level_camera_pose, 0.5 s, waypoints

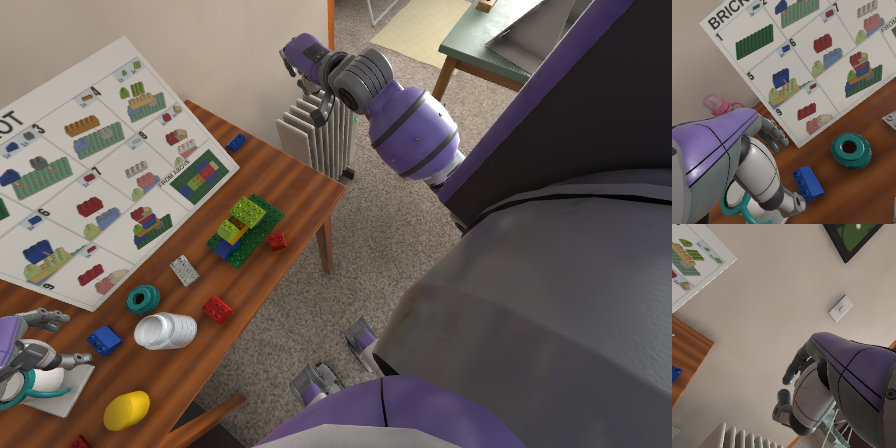R -83 375 504, -27 83 50, -59 -55 59, 1, tips 17 35 106, 18 59 108, 6 44 74, -10 40 66. L -435 456 -4, 1 100 1, 78 0 -63, 68, tips 15 -5 124, 24 -89 126, 6 -88 126, -10 -40 66. Base. Head -40 66. Camera 537, 0 91 41, 100 0 0
R479594376473583550441445559001t500500500i500500500m500500500r500500500 L391614249501600501578500437068t500500500i500500500m500500500r500500500 B500500500 E500500

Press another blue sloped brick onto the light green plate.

Rm500500501 L391619249500600500581500442069m500499500
